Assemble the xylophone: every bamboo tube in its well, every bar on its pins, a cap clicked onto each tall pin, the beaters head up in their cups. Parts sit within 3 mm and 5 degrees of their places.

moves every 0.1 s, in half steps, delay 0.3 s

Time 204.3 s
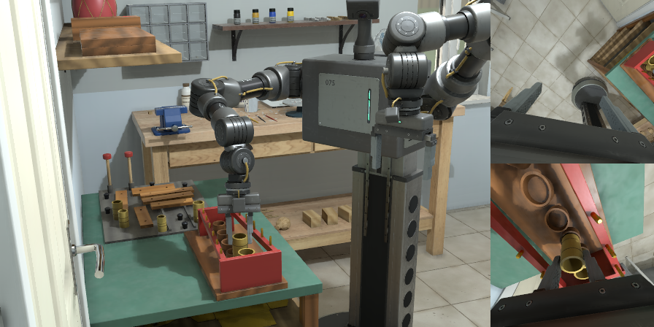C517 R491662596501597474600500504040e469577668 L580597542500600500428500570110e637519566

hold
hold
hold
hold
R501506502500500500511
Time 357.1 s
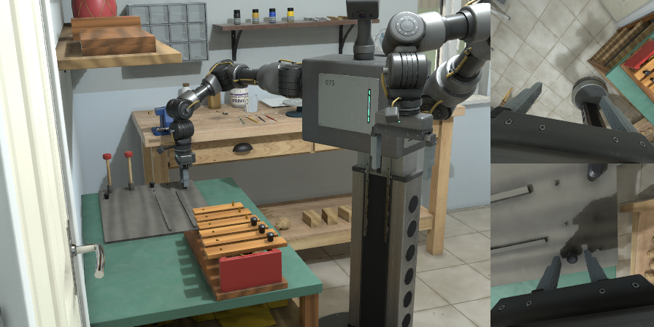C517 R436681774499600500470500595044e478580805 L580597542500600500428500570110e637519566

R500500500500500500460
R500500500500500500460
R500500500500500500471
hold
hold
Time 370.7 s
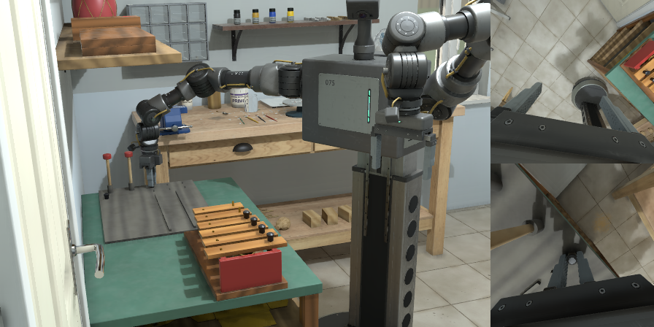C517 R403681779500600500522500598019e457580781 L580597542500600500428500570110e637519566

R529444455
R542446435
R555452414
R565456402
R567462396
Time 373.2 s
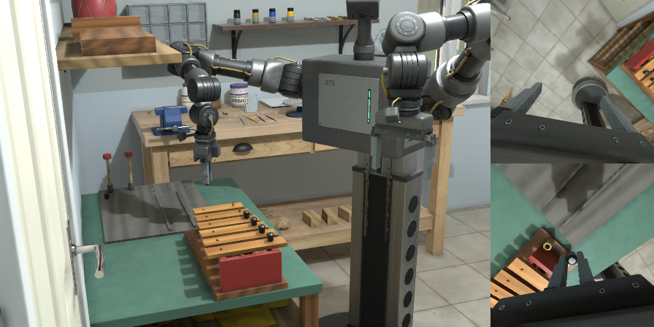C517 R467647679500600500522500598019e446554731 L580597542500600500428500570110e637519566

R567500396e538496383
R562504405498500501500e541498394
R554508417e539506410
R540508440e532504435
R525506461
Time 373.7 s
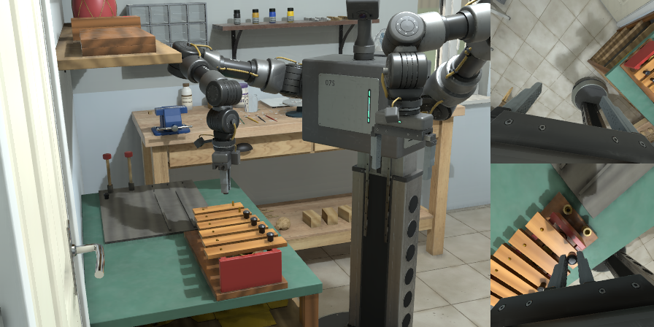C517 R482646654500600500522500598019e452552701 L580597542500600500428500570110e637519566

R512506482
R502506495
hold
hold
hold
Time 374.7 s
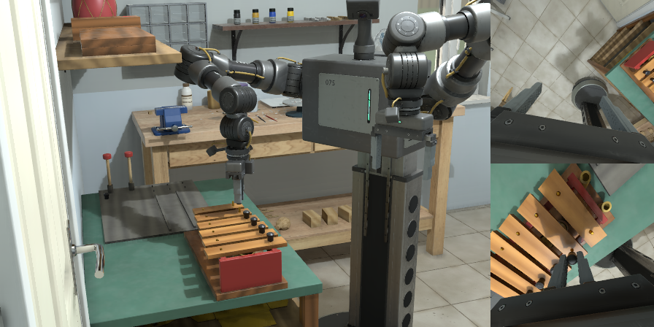C517 R491648640500600500522500598019e458554686 L580597542500600500428500570110e637519565

R500526500
R499526503
R499524503
R499518503
hold
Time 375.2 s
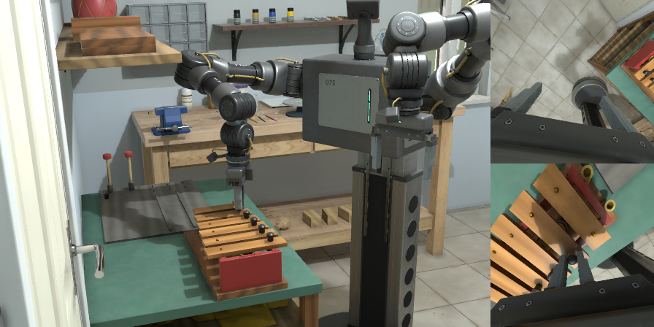C517 R491653640500600500522500598019e458558685 L580597542500600500428500570110e637519565

hold
hold
hold
R499504503
R499496503
hold
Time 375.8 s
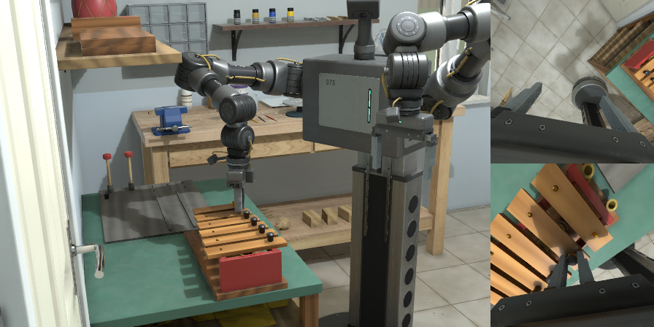C517 R491654640500600499522501598019e458559685 L580597542500600500428500570110e637519565

hold
R499496503500500500500
hold
hold
R499496503500500500511
hold
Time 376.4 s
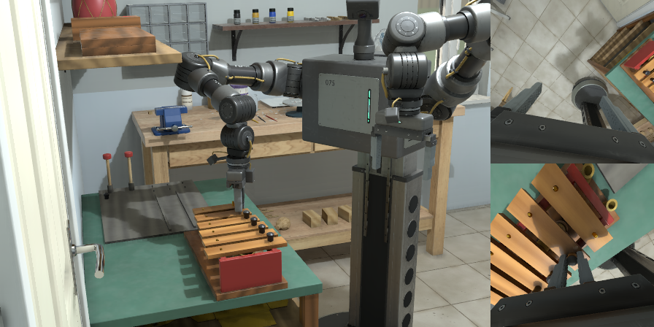C517 R491654640500600499522501598019e458559685 L580597542500600500428500570110e637519566

hold
hold
hold
hold
R500490500
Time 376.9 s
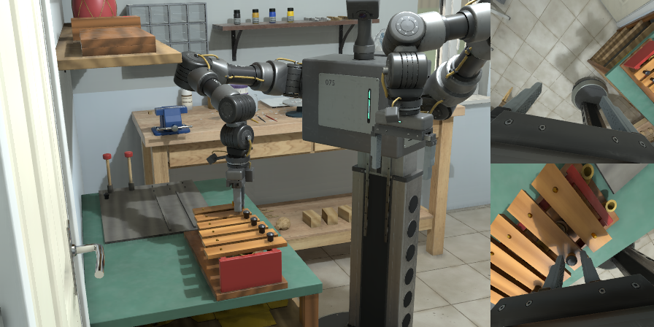C517 R491654641500600499522501598030e458559685 L580597542500600500428500570110e637519566

R499478503
R492468508
R481468517501500502514
R458470535502500504500
R437476552502500506500e479472559
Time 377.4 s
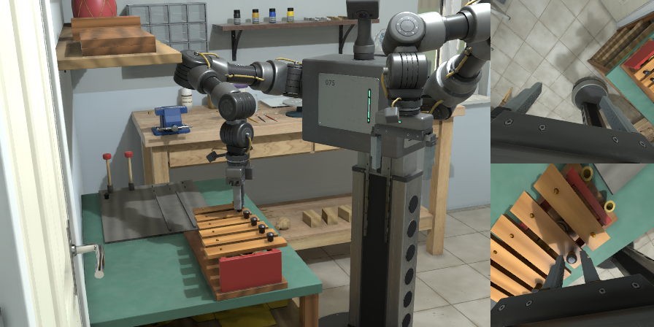C517 R491652641500600499522501598030e458558685 L580597542500600500428500570110e637519565

R420484568503500507500
R410492576501500508500
R404498583502500510500
R403502584502500510500
R401506584504500509500
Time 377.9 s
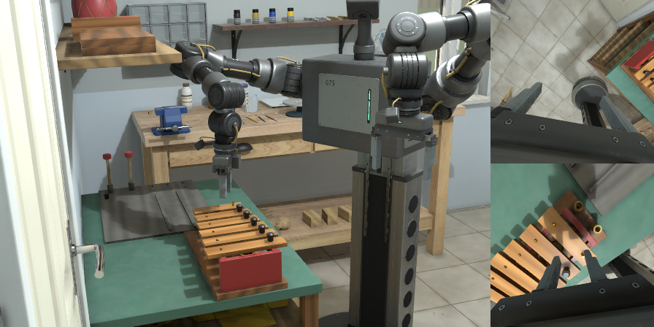C517 R478646651496600501522500598044e454552696 L580597542500600500428500570110e637519566

R403510584504500509500e480510593
R403516584502500510500e486510590
R403518584502502510500
R403520584502502510500
R403520584502500510500
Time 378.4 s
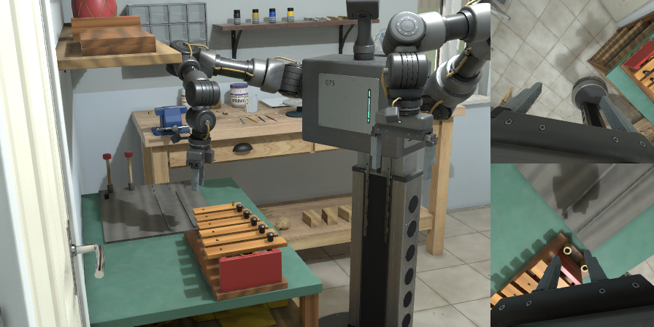C517 R456647671489599502521500598044e447553719 L580597542500600500428500570110e637519566

R403522584502500510500
R402522582502500510500e503522575
R403524584502500510500e506522571
R402524582502500510500e507522564
R402526582502500510500e507534564
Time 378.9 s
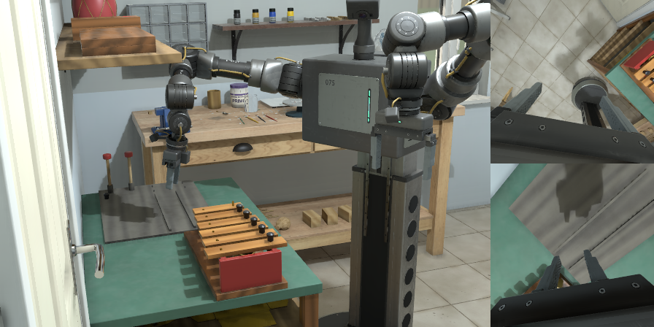C517 R435651688483598503522500598044e445558741 L580597542500600500428500570110e637519565

R404526581502500510500e508536555
R404526581502500510500e508542551
R402526582503502512500e511538547
R402524582503502512500e510536539
R404524581502500510500e509532531
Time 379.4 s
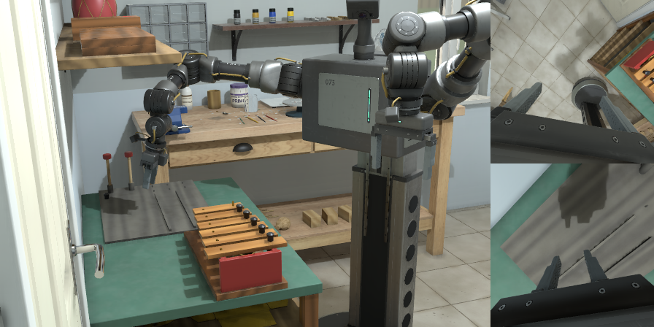C517 R411658710475597506522500598044e447564756 L580597542500600500428500570110e637519565

R404524581502500510500
R403526579502500510500
R401524580503500512500
R403522579500500511500
R411520572500500511500
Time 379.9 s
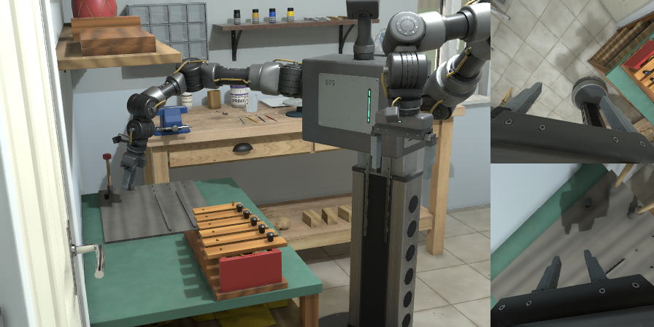C517 R390663728469595507522500597044e449573764 L580597542500600500428500570110e637519566

R424518562501500508500
R442516543501500508500
R463516526
R482514510
R492510501
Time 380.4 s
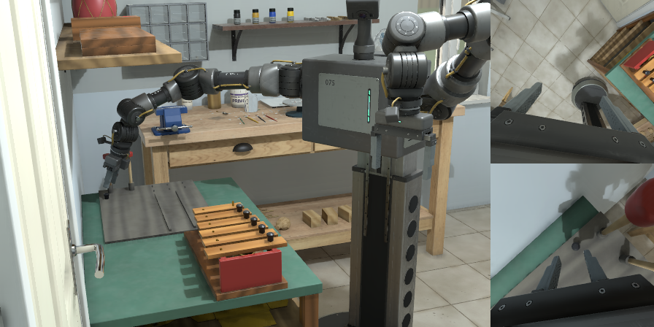C517 R368669748462592509523499597044e448579760 L580597542500600500428500570110e637519565

hold
hold
R502500499
hold
hold
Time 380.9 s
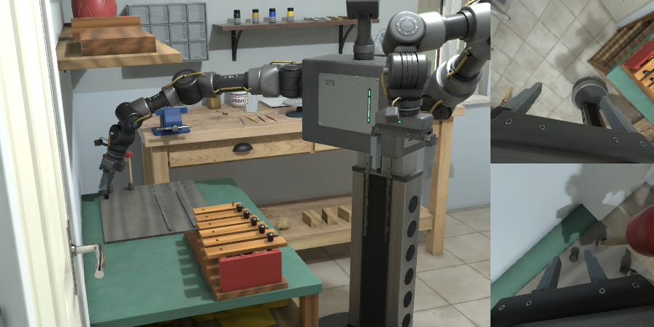C517 R364672750460591509523500597044e447582756 L580597542500600500428500570110e637519565

R501508497
R501518497500498500500
R503532497
R502536499
R500536500
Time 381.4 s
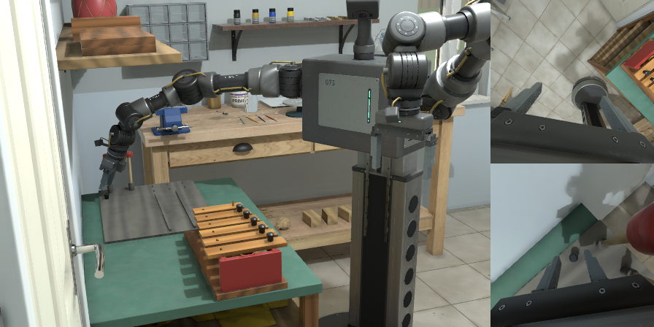C517 R364672750460591509523500597044e447582757 L580597542500600500428500570110e637519565

R500530500
R500520500
hold
hold
R500498500500500500460
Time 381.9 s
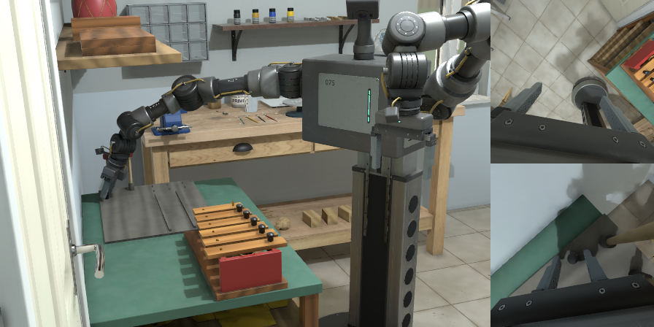C517 R365680750460591509522500598044e447587754 L580597542500600500428500570110e637519565

R500498500500500500460
R500500500500500500460
R500500500500500500463
hold
hold
hold
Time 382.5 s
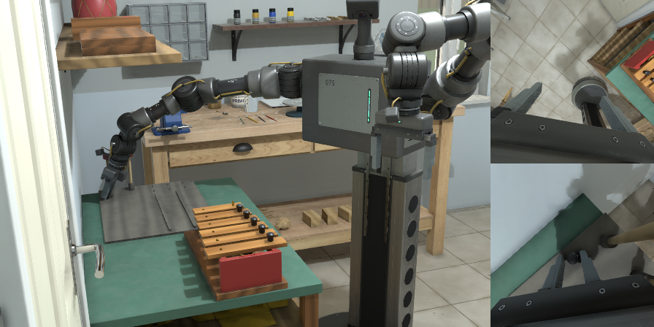C517 R365681750460591509522500598023e447588753 L580597542500600500428500570110e637519565

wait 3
R500490500
R502478499
R510468494
R522468485
R543468467
R562470451
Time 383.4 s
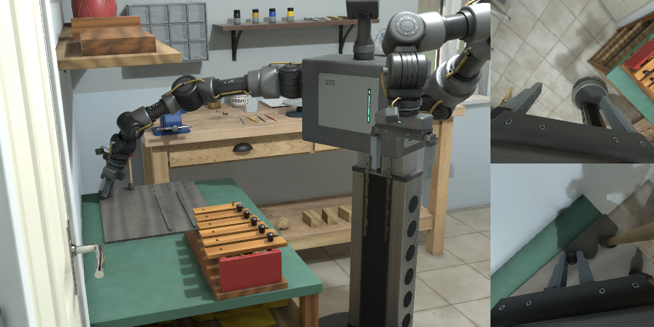C517 R364679750460591509522500598019e447587754 L580597542500600500428500570110e637519565

R582470436
R593470427
R600470424
R602472421
R600474422
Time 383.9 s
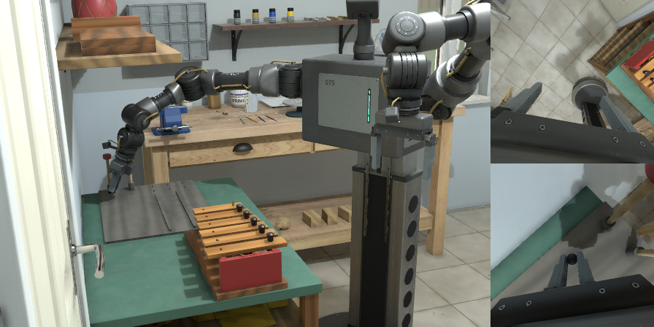C517 R375672741460591509522500598019e449579764 L580597542500600500428500570110e637519566

R599474420
R601474419e487484464
R602476421e482484451
R600476422e481482439
R602476421e480466420
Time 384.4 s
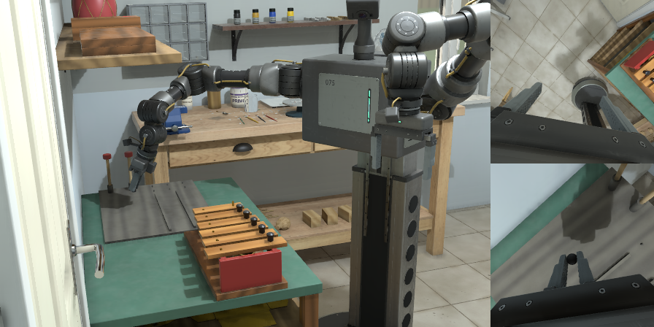C517 R398665723460591509522500598019e450576767 L580597542500600500428500570110e637519566

R601476419e480448400
R602476421e485432385
R602476421e492432371
R602476421e502434363
R602478423e514434351
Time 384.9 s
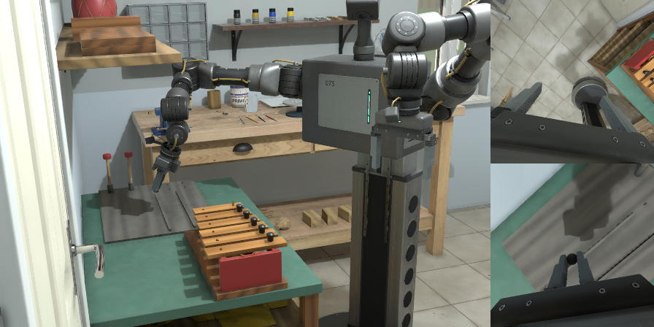C517 R421659704459591508521501598019e446569752 L580597542500600500428500570110e637519566

R602478423e524444354
R602480421e538444350
R602482421e551448351
R600482422e558456359
R602482423499500498500e566468371
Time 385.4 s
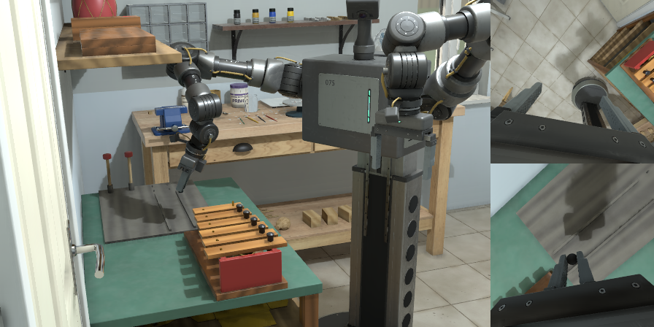C517 R444653686460591508521501598019e447554720 L580597542500600500428500570110e637519566

R602486423e580464374
R599488424e586466384
R589490428e583478398
R581492438
R559494454
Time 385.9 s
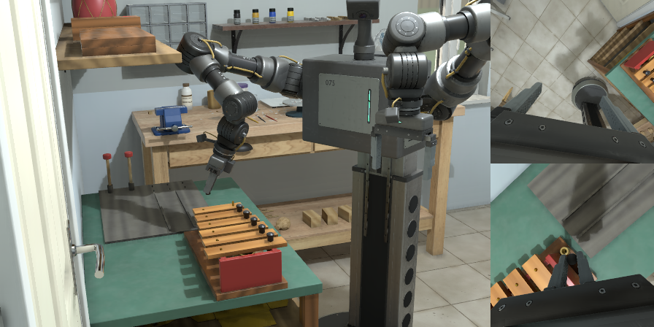C517 R468649668460591508522501598019e460545688 L580597542500600500428500570110e637519566

R536498472
R516500487
R505502496
hold
hold
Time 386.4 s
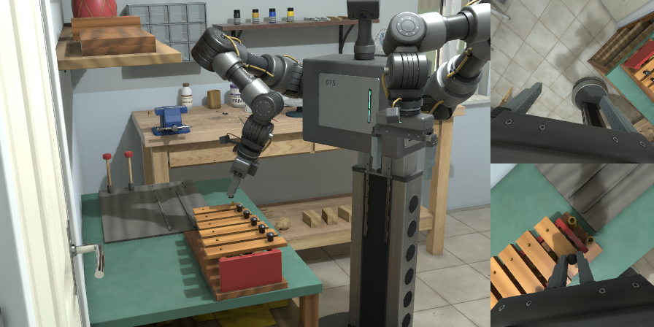C517 R485648654460591508522500598019e475542670 L580597542500600500428500570110e637519566

hold
R500504500
R500508500
R500514500
R500520500
R500524500
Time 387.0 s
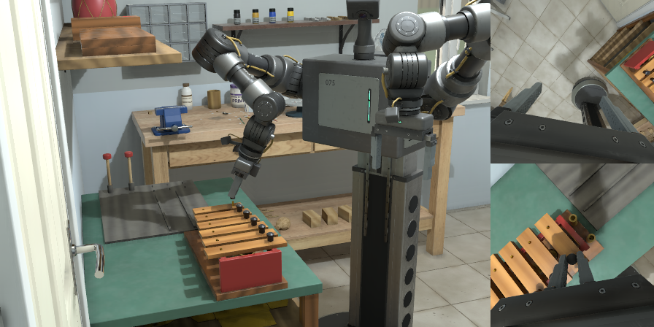C517 R485648654461592508522501598019e475542669 L580597542500600500428500570110e637519565

R501524502
R500522500
R500520500
R500518500
hold
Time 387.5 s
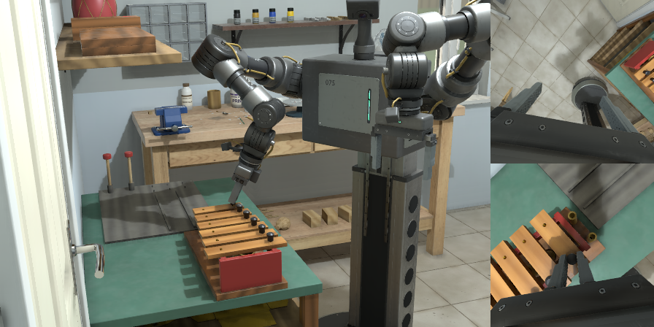C517 R485653654461592508522501598019e475546668 L580597542500600500428500570110e637519565

hold
hold
hold
R499502503
R499496503
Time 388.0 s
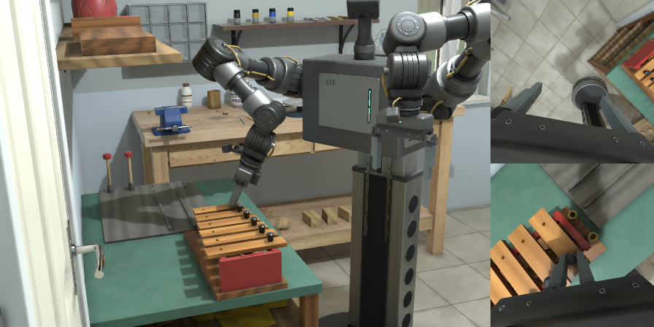C517 R485654653460591508522501598019e475548667 L580597542500600500428500570110e637519565

hold
hold
hold
R498494501501500502512
hold
hold
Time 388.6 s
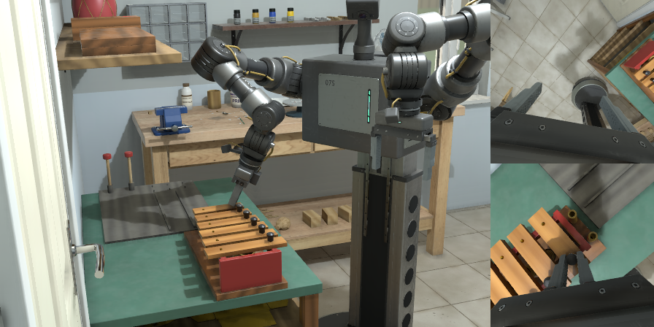C517 R485654653461592508522501598019e475548667 L580597542500600500428500570110e637519566

hold
hold
hold
hold
R501494502 L500494500
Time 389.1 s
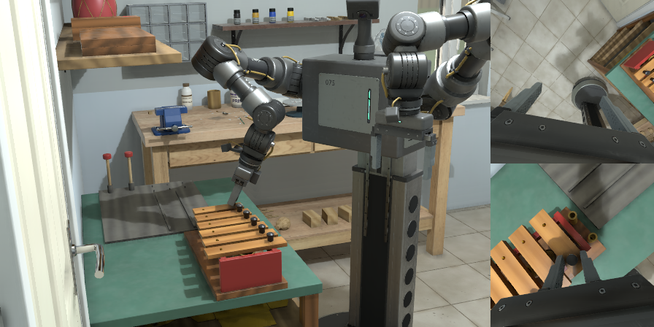C517 R485654654460591508522501598031e475547667 L580597542500600500428500570110e637519566

R501484502e502480499 L500482500e500484500
R501470502e502464499 L500468500e500468500
R500456500e500452500 L501456502e500454500
R500446500e499448503 L501448502e499450503
R500442500e498444505 L501442502e500448504
R500446500e500446504 L498444501e499450503
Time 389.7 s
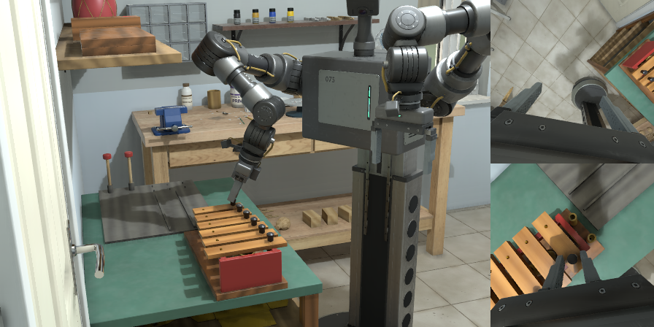C517 R485650654460591508521500598031e475544667 L580593542500600500428500570110e637516566

R500452500e499450503 L500450500e500452500
R500452500e500452500 L500452500e500452500
R500452500e500452500 L500454500e500452500
R500454500e500454500 L500454500e500454500
R500458500e500456500 L501456502e500456500
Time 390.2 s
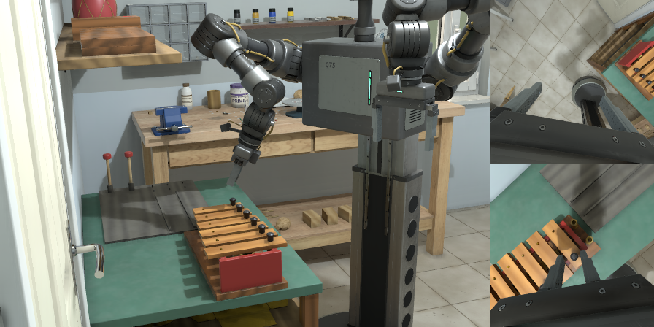C517 R485637654460591508522501598031e475532668 L580581542500600500428500570110e637505566

R500460500e500458500 L501458502e502458499
R500456500e498456501 L500458500e500456500
R500454500e498454501 L500456500e500454500
R500454500e498454501 L500454500e499454498
R501454502e500452500 L501452502e502454499
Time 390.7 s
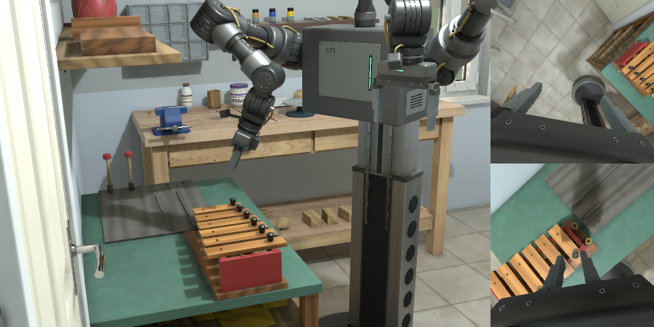C517 R485628654460591508522500598031e476521668 L580571542500600500428500570110e637494566

R501454502e500454500 L500454500e500454500
R500456500e500454500 L500454500e500454500
R500456500e498456501 L500456500e499456498
R500462500e499460498 L500460500e501458497
R500470500e498468496 L500472500e502464495
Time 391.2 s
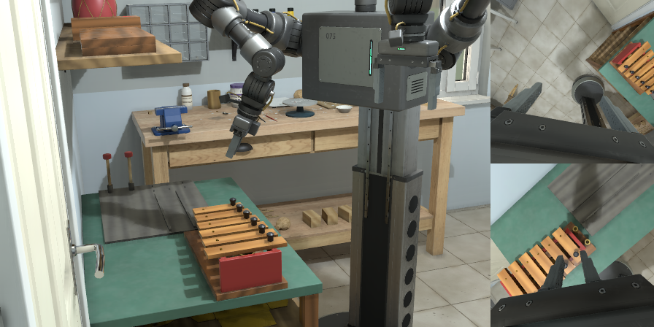C517 R485616654460591508521500598031e476510668 L580560542500600500428500570110e637483566

Re498482496 L501486502
R500494500
hold
hold
hold
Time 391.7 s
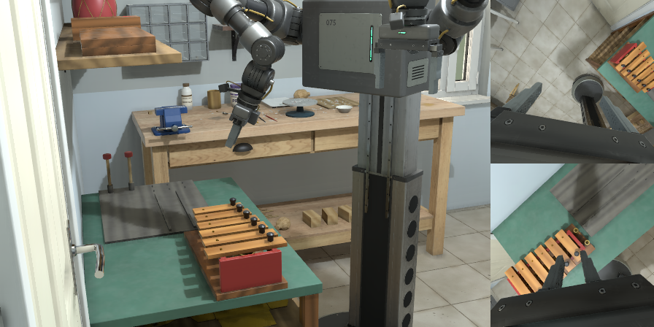C517 R485609654460591508522501598031e475502667 L580553542500600500428500570110e637474566

hold
R492498508 L500498500
R482500518500500500526
R459500537501500502500
R441500555502500506500
R423500571501500508500
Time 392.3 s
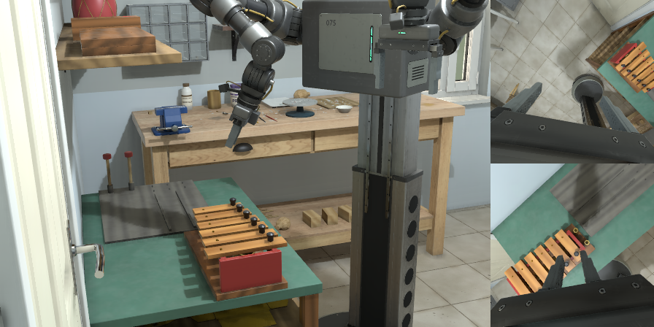C517 R485609654460591508521500598031e475502667 L580553542500600500428500570110e637475566

R413502582501500508500e445500571
R408502586501500508500
R406502587501500508500
R406504587504500509500
R406506587504500509500
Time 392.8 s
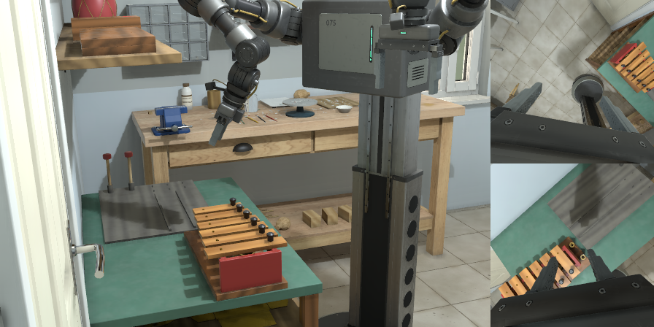C517 R471609667457590509521500598057e465503679 L580553542500600500428500570110e637474566

R407510584502500510500e453512606
R406512587502500510500e458514613
R408514586502500510500e463522619
R408516586502502510500e465534636
R407520584501502508500e472550648
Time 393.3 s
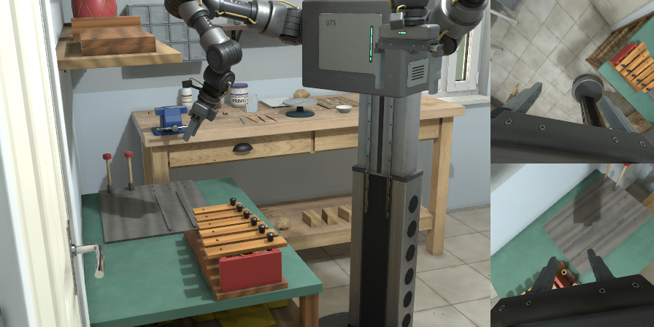C517 R449611687451586511521500598057e452505703 L580553542500600500428500570110e637475566

R407524584501500508500e482568661
R408526586502500510500e495580666
R408528586502500510500e510586660
R408528586502500510500e524578648
R407530584502500510500e534572633
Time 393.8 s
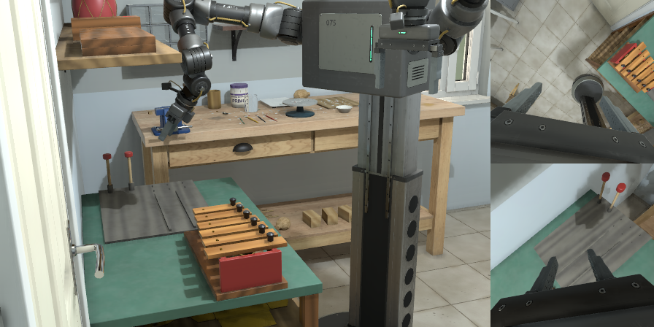C517 R428615707445583513522500598057e445514735 L580553542500600500428500570110e637474566

R406530587502500510500e539556614
R406530587500500511500e539540594
R407530584500498511500e535528574
R406528582500498511500
R406528582499498509500
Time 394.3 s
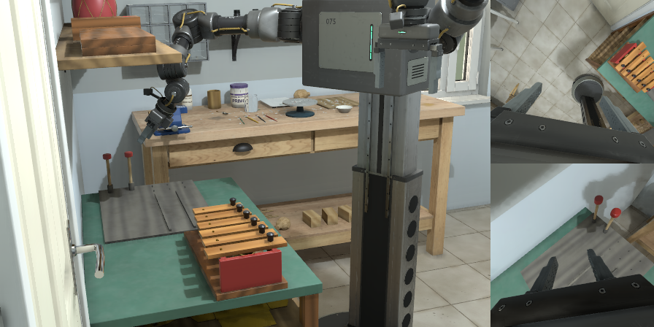C517 R406622727440578515523499597057e450531768 L580552542500600500428500570110e637474565

R404530581499498509500
R407528580499498509500
R407528578502498510500
R416526569502500510500
R427526558501498508500
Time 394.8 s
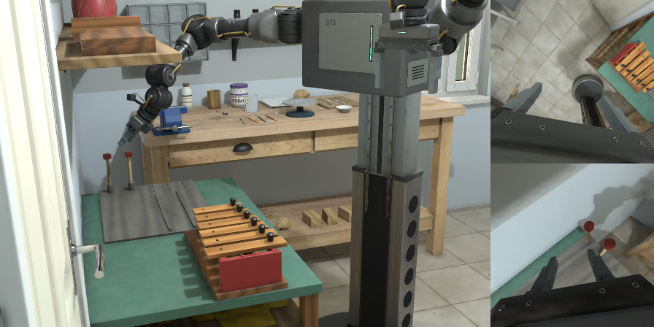C517 R385630748434574516522499597057e456536779 L580553542500600500428500570110e637474566

R446524542
R465520525497498503500
R483516507
R494514500499500503500
hold
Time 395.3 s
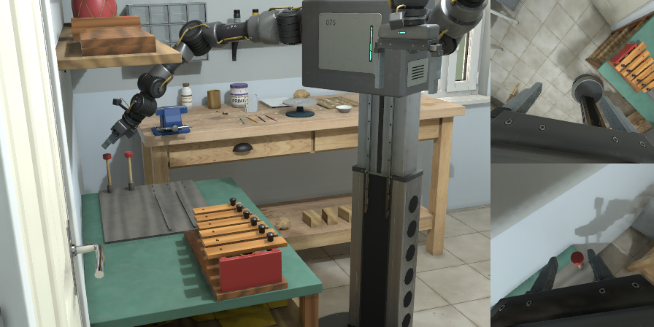C517 R366636766430569517522498598057e454542775 L580553542500600500428500570110e637474566

hold
hold
R501500497
hold
hold
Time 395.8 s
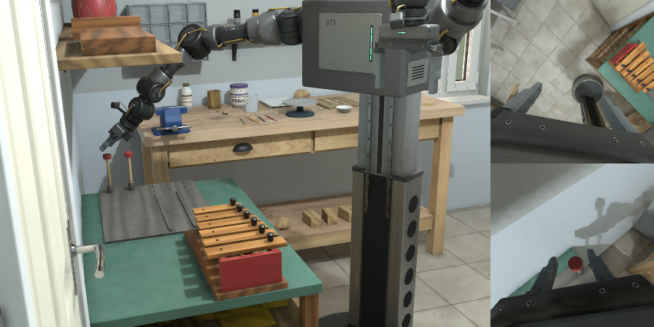C517 R364639767429568517522499598057e454544773 L580553542500600500428500570110e637474566

R500508500
R499518503498500501500
R501532502
R501542502e500536485
R500546500
R500540500
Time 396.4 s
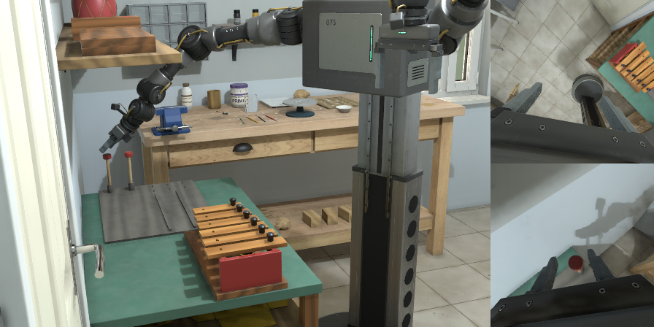C517 R364641767429568516522500598057e453545772 L580553542500600500428500570110e637474566

R500524500
hold
hold
R500498500500500500468
hold
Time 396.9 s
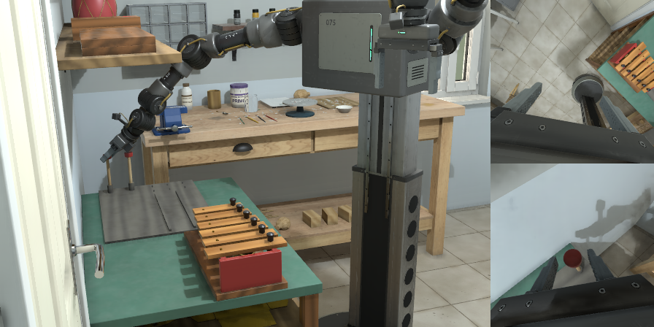C517 R364649767429568516522500598057e453553768 L580553542500600500428500570110e637474566

hold
hold
hold
hold
hold
R500498500500500500493
